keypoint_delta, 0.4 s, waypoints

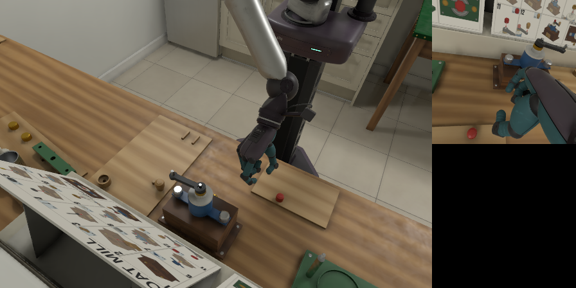R 134 622 445, 21 93 -31, -80 -2 -60, 22, tips 16 21 106, 17 72 107, 6 43 74, -10 40 66, -22 39 60. Base. Camera 730, 2 74 67, 100 -3 0

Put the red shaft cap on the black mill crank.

R557569528515485466501487471t500500500i500501500m500500499r500500500l500500500 B500500500
